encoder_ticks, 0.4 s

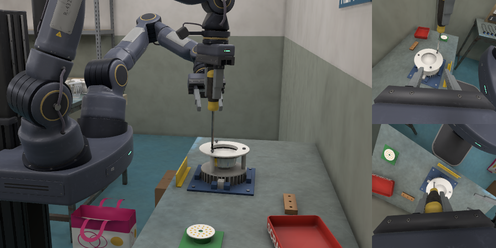R joints -59 36 -39 87 3 74 167, 431 -25 249, -3 -3 -100, -59 81 0, 29. L joints 74 45 79 122 -17 35 -69, 404 130 184, 22 -79 -57, -96 -27 0, 52. Torso joints 505. Base. Camera 543 -1013 415, -17 95 -24, 98 18 0
1379,2458,1607,3043,2080,2888,3947,29,2888,2556,2949,3434,1860,2451,1266,52,505,0,0,2048

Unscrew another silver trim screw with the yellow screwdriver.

1412,2445,1666,3055,2036,2868,3667,0,2887,2556,2949,3433,1860,2451,1266,52,504,0,0,2048
